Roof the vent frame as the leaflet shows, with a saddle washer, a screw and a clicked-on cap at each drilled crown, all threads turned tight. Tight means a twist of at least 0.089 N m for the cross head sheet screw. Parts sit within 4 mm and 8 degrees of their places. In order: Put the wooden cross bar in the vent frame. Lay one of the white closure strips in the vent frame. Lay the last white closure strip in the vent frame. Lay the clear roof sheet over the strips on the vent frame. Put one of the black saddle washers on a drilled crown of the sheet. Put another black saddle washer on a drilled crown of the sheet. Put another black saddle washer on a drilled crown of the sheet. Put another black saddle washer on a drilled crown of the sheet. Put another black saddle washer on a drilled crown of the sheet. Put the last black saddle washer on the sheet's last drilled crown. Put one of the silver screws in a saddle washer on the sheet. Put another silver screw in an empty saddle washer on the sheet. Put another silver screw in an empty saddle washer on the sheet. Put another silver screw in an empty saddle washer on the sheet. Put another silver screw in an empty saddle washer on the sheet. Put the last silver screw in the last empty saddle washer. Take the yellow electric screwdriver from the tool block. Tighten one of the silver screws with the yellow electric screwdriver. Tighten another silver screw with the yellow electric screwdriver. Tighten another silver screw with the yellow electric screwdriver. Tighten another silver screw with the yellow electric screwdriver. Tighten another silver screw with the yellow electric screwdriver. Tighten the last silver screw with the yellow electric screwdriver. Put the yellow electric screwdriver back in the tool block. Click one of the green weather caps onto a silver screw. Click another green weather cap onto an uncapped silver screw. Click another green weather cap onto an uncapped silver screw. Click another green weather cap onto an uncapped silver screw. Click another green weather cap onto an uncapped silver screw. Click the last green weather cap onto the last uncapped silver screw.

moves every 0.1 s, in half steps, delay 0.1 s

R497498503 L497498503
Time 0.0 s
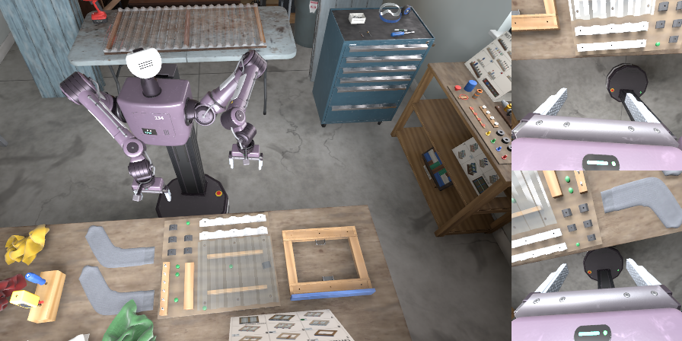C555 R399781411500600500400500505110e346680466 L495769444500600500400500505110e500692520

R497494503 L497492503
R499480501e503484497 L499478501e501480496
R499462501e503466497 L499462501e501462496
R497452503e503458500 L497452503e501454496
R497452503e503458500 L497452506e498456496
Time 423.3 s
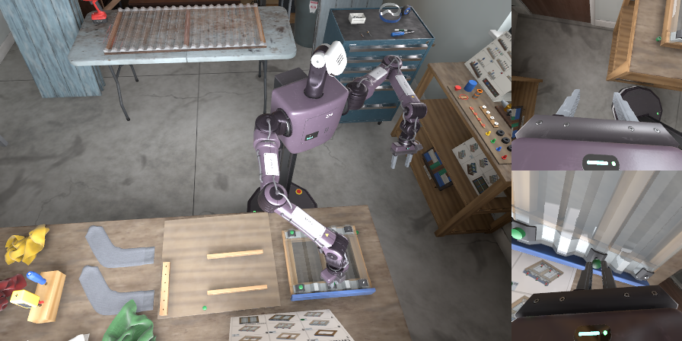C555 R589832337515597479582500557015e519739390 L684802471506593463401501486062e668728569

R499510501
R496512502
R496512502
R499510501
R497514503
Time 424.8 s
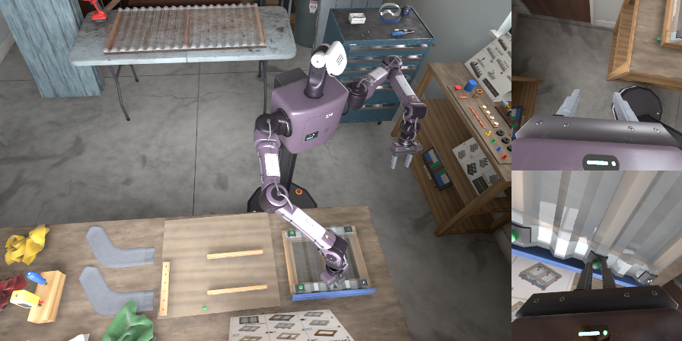C555 R589834337515597479582500557015e521741390 L684802471506593463401501486062e668729569

hold
R499496501500500500510
R499496501500500500507
hold
hold
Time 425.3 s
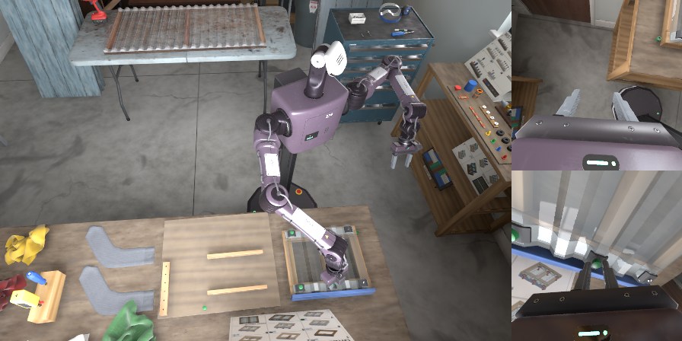C555 R589834337515597479582500557026e521741390 L684802471506593463401501486062e668729569

hold
R496498502
hold
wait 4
R499486501
R492474500500500500507
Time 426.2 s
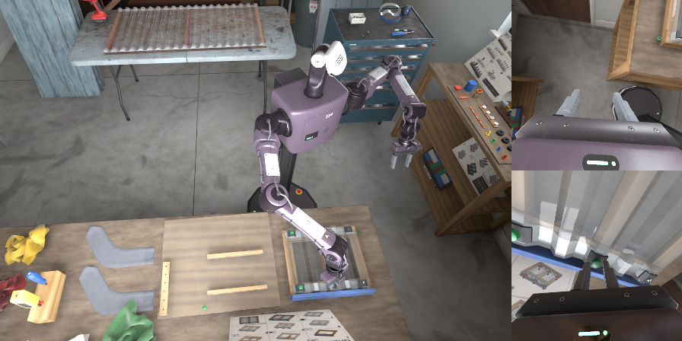C555 R589834337515597479582500557022e520740390 L684802471506593463401501486062e668728569

R463472496497508500500
R430480490496514499500
R405488485496520499500
R393494483496522499500
R390500483494524500500
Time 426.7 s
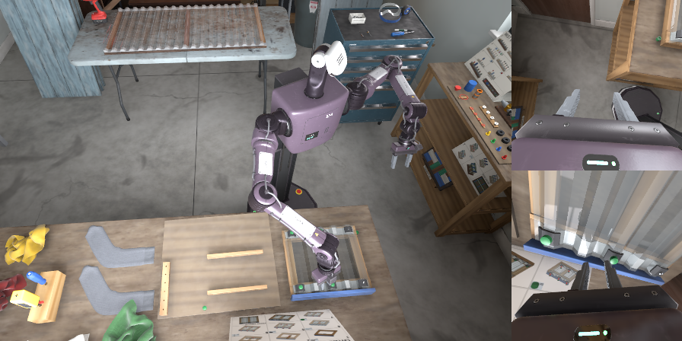C555 R577828335513596475587501549029e508738390 L684802471506593463401501486062e668728569

R392500484494524500500e428490515
R392498484494524500500
R392498481493524499500
R392500484493522499500
R392498484494522500500
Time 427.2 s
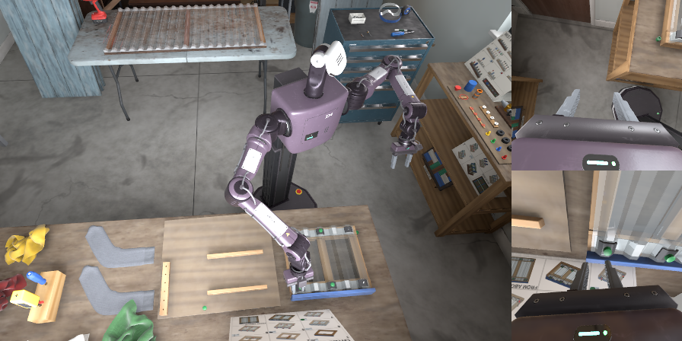C555 R547828330507594467596503528029e487736395 L684802471506593463401501486062e668728569

R392498484494524500500
R390500483494524500500
R392500484494522500500
R392498484493522499500
R392496484493524499500
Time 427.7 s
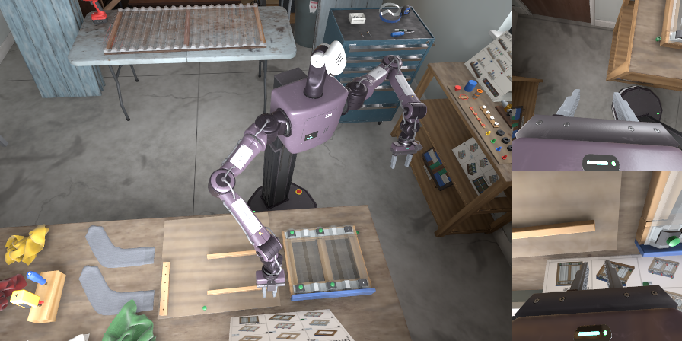C555 R517828325499592461600504506029e472735403 L684802471506593463401501486062e668728569

R392498484493524499500
R392498484494524500500
R393498486494524500500
R392498487494524500500e482492516
R390496486492522500500
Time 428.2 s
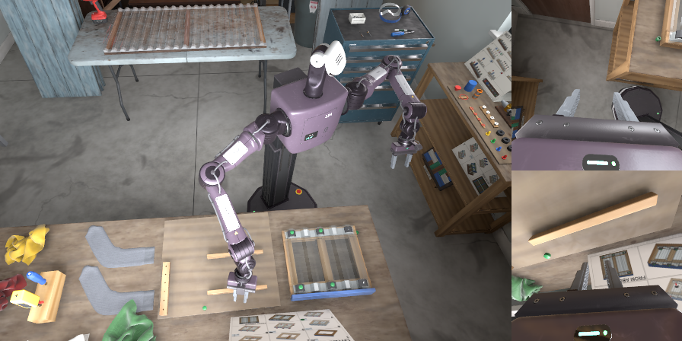C555 R488828320490590457598503483029e463734410 L684802471507593463401501486062e668728569

R392496484492522500500
R393500486494524500500
R410510488494522500500
R429524491494520500500
R452536496
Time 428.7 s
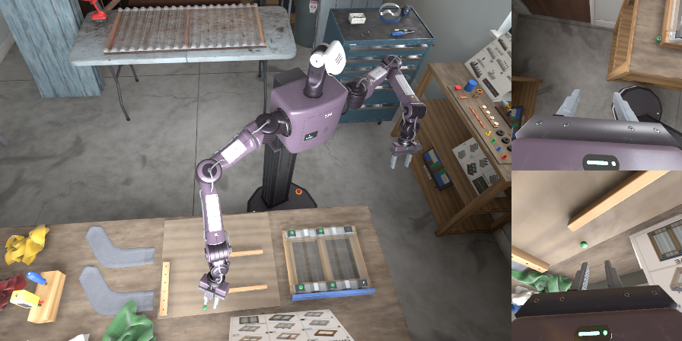C555 R459829315481587455592501462029e460734413 L684802471507593463401501486062e668728569

R472540498
R489536500
R497528503
R500514503
R500504503
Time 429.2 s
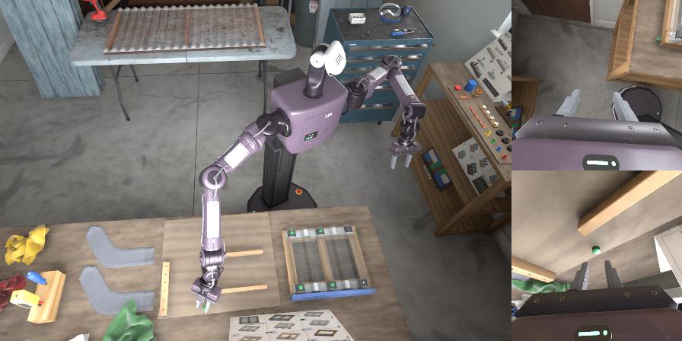C555 R452839314479587455591500458029e464739410 L684802471507593463401501486062e668728569

hold
hold
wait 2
R503496503
hold
hold
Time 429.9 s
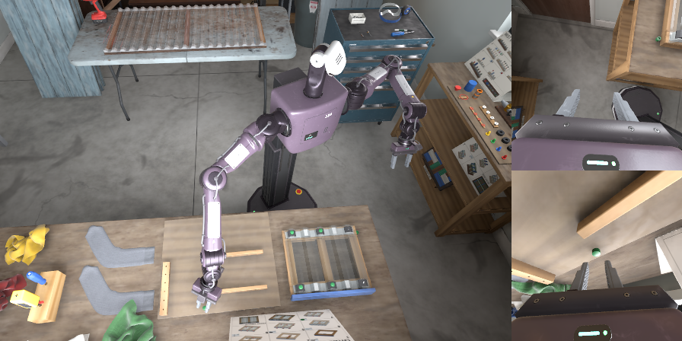C555 R452840314479587455591500458029e464739410 L684802471507593463401501486062e668728569

R500496503
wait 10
R500506503
R502512504
R502518504
R500520503
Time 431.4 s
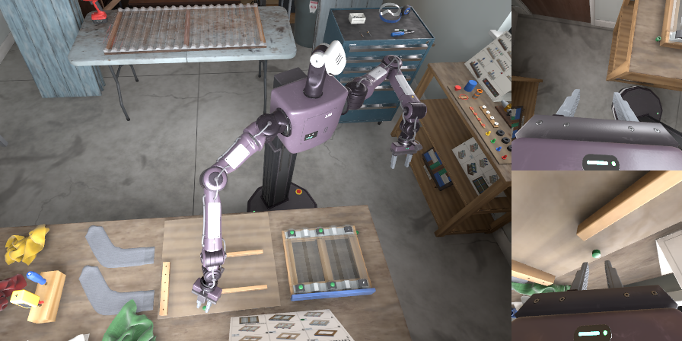C555 R452841315479587455591500458029e465740409 L684802471507593463401501486062e668728569

R500518503
R500514503
hold
R501500501
hold
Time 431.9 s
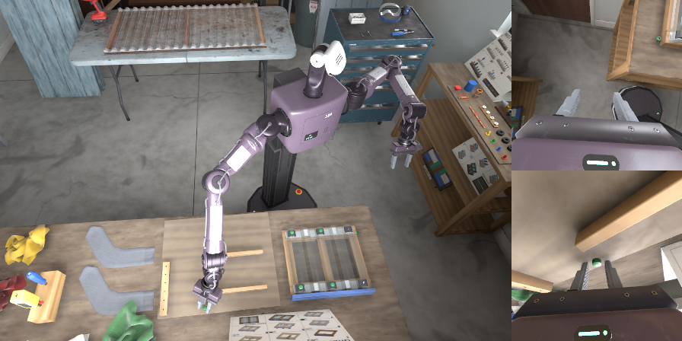C555 R452846315479587455591500458029e467742408 L684802471507593463401501486062e668728569

R500498503500500500470
hold
hold
hold
hold
hold
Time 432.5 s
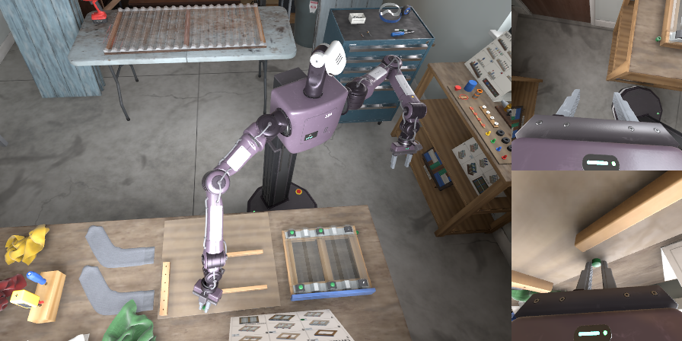C555 R452846315479587455591500458016e467742408 L684802471507593463401501486062e668728569

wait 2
R500486503
R500470503
R500452500
R503440503
R523430505499496499500
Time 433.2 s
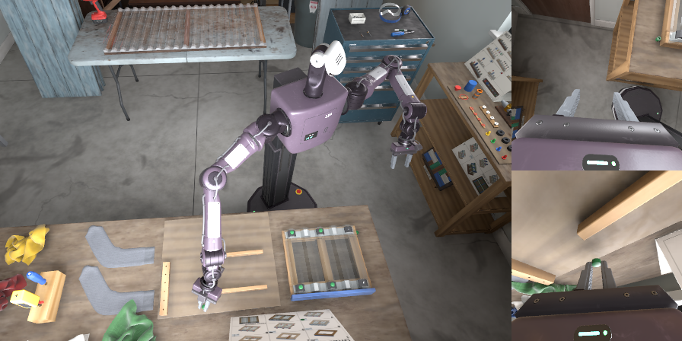C555 R452839315479587455591500458016e464739410 L684802471507593463401501486062e668728569

R544430508500490500500
R573454513500484500500
R595482515500478500500
R605498516500474500500
R607500517500474500500e507494490
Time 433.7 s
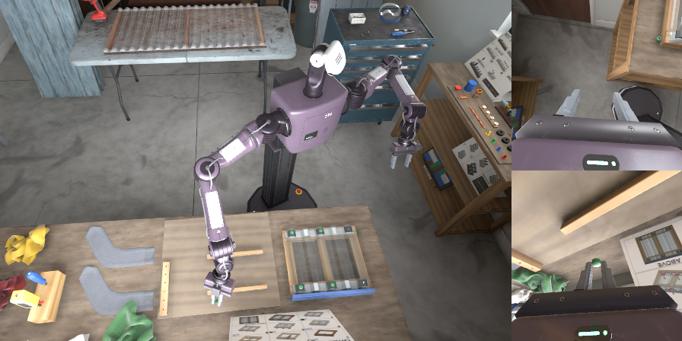C555 R470827317485586452596500471016e458734415 L684802471507593463401501486062e668728569

R605500519500476500500
R607496517500476500500
R605500519501474499500
R605500519501474499500
R605500519500474500500
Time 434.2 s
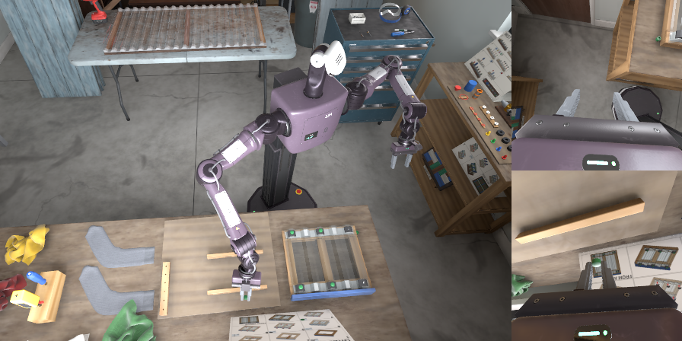C555 R499827322497587450600500495016e461733412 L684802471507593463401501486062e668728569

R605498519500474500500
R604498517499476499500
R603498519499476499500
R604500520500474500500e540502469
R604500520501474499500e544500467
